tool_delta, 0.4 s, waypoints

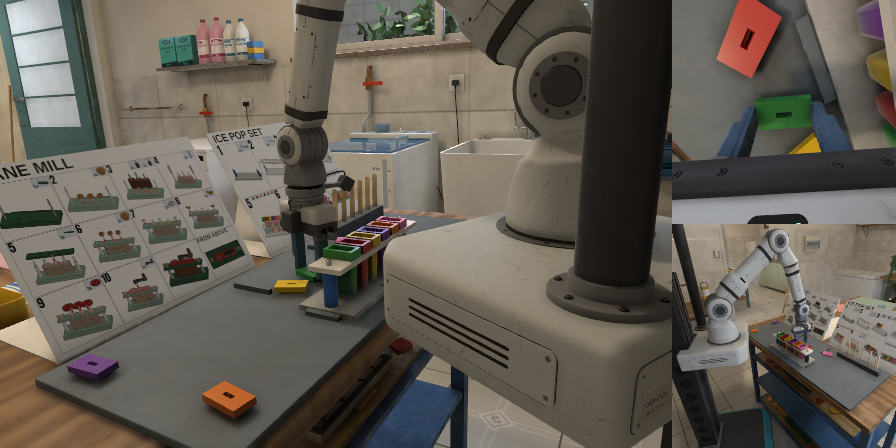R -62 317 867, 0 100 0, 64 0 -77, 54. Base. Camera 1171, -1 26 96, 100 5 0

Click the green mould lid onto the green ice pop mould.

R500500489500500500490
